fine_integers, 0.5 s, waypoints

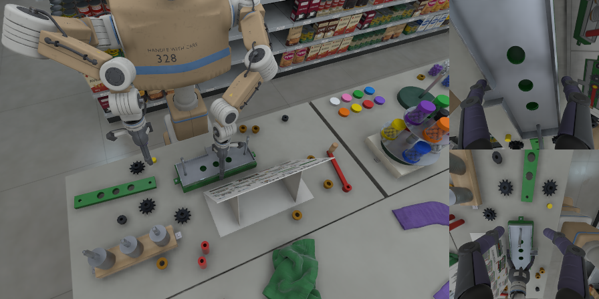R 396 -219 256, 0 0 -100, -100 0 0, 68, tips 0 -43 146, 0 42 147. L 403 37 48, -2 -7 -100, 98 -18 -1, 126, tips 0 74 146, 0 -75 146. Base. Camera 882 -147 944, -50 22 -84, 35 94 3
39599,-21920,25629,22251,-22142,27,6825,0,-4289,14608,0,4196,14656,40258,3671,4782,23842,19789,-906,12610,0,7432,14597,0,-7526,14623,0,0,0

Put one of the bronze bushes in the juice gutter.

39905,-22430,25289,23065,-21216,207,6929,0,-4270,14608,0,4266,14658,40227,3691,7331,23846,19793,-912,11766,0,6584,14613,0,-6433,14665,0,0,0
